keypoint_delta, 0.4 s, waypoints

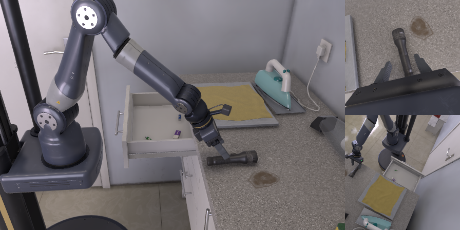R 167 605 789, 55 83 7, 10 1 -99, 65. Camera 821, 0 52 85, 100 -1 0

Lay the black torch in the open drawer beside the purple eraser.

R513546500500501499498501499
